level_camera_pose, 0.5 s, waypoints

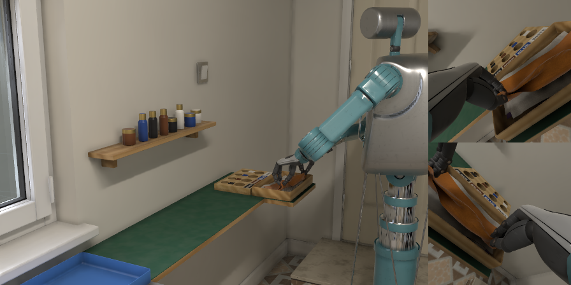R 392 615 2228, -15 98 8, -87 -17 46, 0, tips 16 37 125, 23 48 125, 5 47 125. L 281 617 2069, -15 99 8, 87 17 -46, 1, tips 15 -41 123, 21 -56 125, 4 -57 124. Base. Camera 678, 0 21 98, 100 1 0
R598654807485598508413483546000t500500500i500500500m500500500 L570654767485599508587517454001t500500500i500500500m500500500 B500500500

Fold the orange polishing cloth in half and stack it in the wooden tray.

R598655807484598509413481546000t501521492i496487493m500494496 L571655767484598509587518454000t502485494i499512495m500504498
